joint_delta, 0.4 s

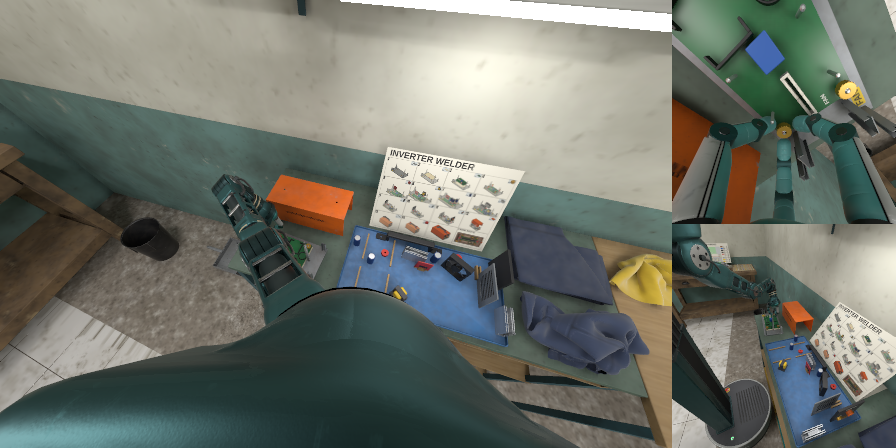R joints -46 49 40 -30 -108 -58, 471 344 39, 2 9 -100, -18 98 9, 24, tips 0 -20 152, 18 10 152, -18 10 152. Torso joints 693. Base. Camera 98 13 754, 53 10 -84, 19 -98 0

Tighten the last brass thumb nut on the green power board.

R496462575464540359502t500497501i500500500m500500500
